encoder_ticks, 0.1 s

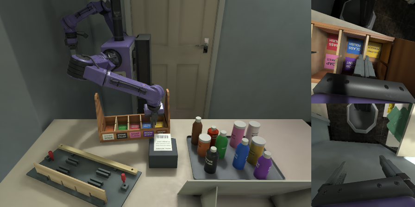R joints 158 4 61 101 3 -86 75, 338 51 294, 0 0 -100, -28 96 0, 94. L joints 141 70 -120 116 87 -80 -60, -191 443 52, 5 -31 -95, -99 -16 0, 5. Torso joints 697. Base. Camera -242 1291 640, 4 -87 -49, -100 -4 -1
3847,2097,2740,3200,2081,1066,2896,94,3653,2839,679,3373,3035,1138,1368,5,697,0,0,2048

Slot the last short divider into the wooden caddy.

3847,2096,2741,3199,2081,1065,2897,94,3654,2841,682,3372,3035,1142,1368,0,697,0,0,2048
